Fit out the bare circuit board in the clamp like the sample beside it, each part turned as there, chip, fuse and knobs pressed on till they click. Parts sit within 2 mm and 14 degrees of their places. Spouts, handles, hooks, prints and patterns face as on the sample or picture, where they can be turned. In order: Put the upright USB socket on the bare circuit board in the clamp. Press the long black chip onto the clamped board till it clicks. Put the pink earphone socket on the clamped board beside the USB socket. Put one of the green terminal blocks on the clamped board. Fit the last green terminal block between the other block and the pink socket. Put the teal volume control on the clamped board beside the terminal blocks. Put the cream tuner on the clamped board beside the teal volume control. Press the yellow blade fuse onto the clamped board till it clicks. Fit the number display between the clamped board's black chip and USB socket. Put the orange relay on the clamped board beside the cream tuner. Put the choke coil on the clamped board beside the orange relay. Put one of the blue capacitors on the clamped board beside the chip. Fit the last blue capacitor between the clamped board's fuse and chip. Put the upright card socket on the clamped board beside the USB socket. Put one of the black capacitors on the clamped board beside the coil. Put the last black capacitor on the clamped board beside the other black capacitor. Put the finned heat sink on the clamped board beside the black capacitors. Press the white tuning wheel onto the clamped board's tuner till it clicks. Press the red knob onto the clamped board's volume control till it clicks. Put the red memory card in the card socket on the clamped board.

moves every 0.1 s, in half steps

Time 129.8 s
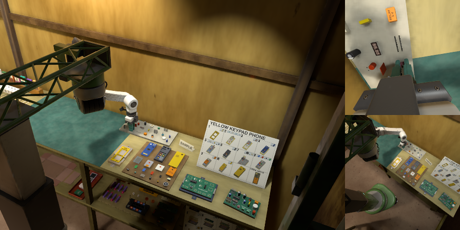C535 R448807637500600500461500408011e383712600

hold
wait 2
R500478500
R502456496e489470509
R514434483
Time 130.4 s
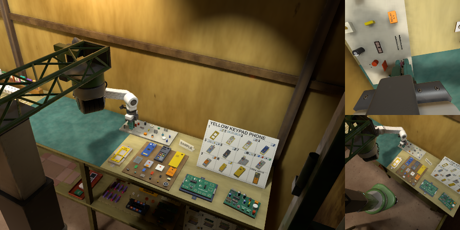C535 R448801636500600501461501408011e382709600

R529426464
R547444440
R561472423
R570492414e539502515
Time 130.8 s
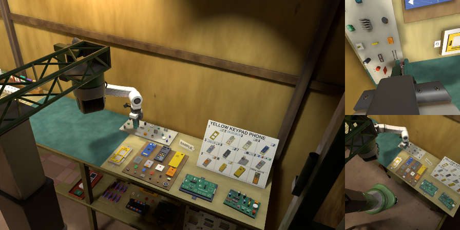C535 R459791623500600501461501408011e382705603

R572496412
R572498412
R570500412
R570500414
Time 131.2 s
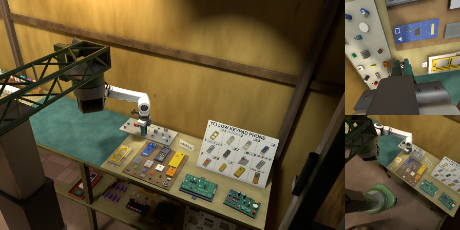C535 R472791607500600500461500408011e393707605

R570500414
R572500412e576520507
R572500410e584520503
R570498414e584520499
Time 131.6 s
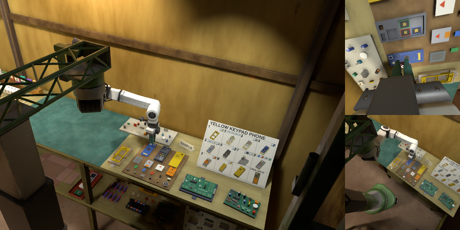C535 R488791586500600500461500408011e409712606

R570498412e585524493
R570500412e589524488
R570500412e592524482
R572498414e592520476
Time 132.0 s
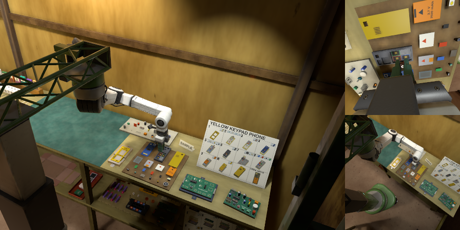C535 R503791568500600500461500408011e427717604

R570500414e595520470
R572500414e593518464
R570500412e594516460
R570498412e592510454
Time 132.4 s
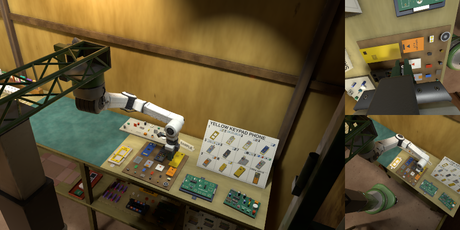C535 R518791549500600500461500408011e448721596

R570500412e591508450
R570500412e589506443
R570500414e586504439
R572498414e582500433
